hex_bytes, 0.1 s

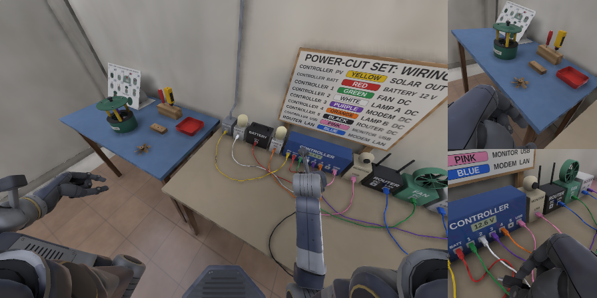R 341 541 362, -4 82 57, 100 0 8, 1, tips 16 36 124, 16 59 126, 7 45 64, -10 43 56, -22 42 51. L -382 411 247, 56 70 45, 62 0 -78, 11, tips 15 -28 125, 15 -65 126, 6 -43 74, -10 -40 66, -22 -39 60. Base. Head 0 46. Camera 671, 0 72 70, 100 0 0

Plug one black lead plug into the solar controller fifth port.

8289298487977FD8B5FF58008197F38027E77F4800800800800800800800800800800800800800800800E1D800800800800800800800800800800800800800800800800800800800800
